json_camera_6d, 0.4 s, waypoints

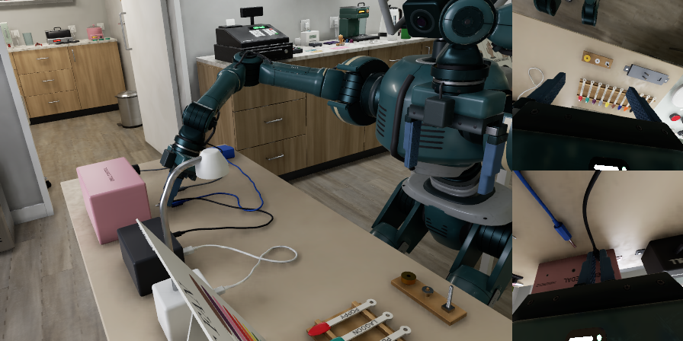R -212 68 978, -38 91 12, 49 32 -81, 10. L 277 0 601, 6 92 39, 54 30 -79, 110. Base. Camera 484, -6 -92 -39
{"right": {"position": [-0.212, 0.068, 0.978], "rotation": [0.780, 0.250, 0.574, 0.494, 0.318, -0.809], "gripper": 0.010}, "left": {"position": [0.277, 0.000, 0.601], "rotation": [0.841, -0.257, 0.476, 0.538, 0.303, -0.787], "gripper": 0.110}, "base": [0.000, 0.000, 0.000]}

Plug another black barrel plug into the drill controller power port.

{"right": {"position": [-0.218, 0.069, 0.974], "rotation": [0.779, 0.257, 0.572, 0.493, 0.313, -0.812], "gripper": 0.000}, "left": {"position": [0.277, 0.000, 0.601], "rotation": [0.841, -0.257, 0.476, 0.538, 0.304, -0.786], "gripper": 0.110}, "base": [0.000, 0.000, 0.000]}
